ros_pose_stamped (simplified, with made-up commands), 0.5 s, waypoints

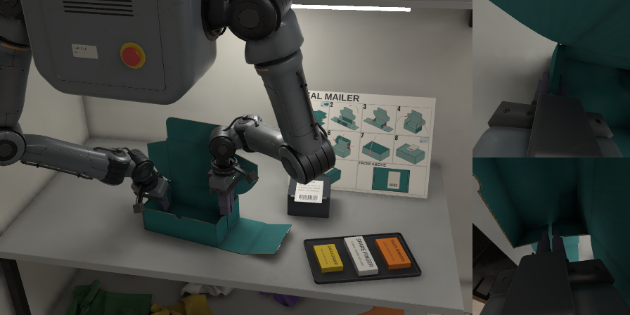R 282 -77 78, 1 0 -100, 99 -11 1, 9. L 320 141 27, 45 -5 -89, -10 -100 0, 14. Base. Camera -949 -537 994, 82 28 -50, 31 -95 -3
right_pose: {position: {x: 0.2816, y: -0.0770, z: 0.0781}, orientation: {x: 0.746, y: 0.666, z: 0.002, w: 0.003}}
right_gripper: {position: 0.0095}
left_pose: {position: {x: 0.3205, y: 0.1411, z: 0.0266}, orientation: {x: 0.972, y: -0.046, z: 0.230, w: 0.013}}
left_gripper: {position: 0.0142}
base: {forward: 0.0000, left: 0.0000, turn_left: 0.000}

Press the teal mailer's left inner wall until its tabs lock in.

right_pose: {position: {x: 0.2774, y: -0.0786, z: 0.0713}, orientation: {x: 0.746, y: 0.666, z: -0.003, w: 0.000}}
right_gripper: {position: 0.0100}
left_pose: {position: {x: 0.3236, y: 0.1409, z: 0.0151}, orientation: {x: 0.964, y: -0.049, z: 0.260, w: 0.015}}
left_gripper: {position: 0.0296}
base: {forward: 0.0001, left: 0.0000, turn_left: 0.000}
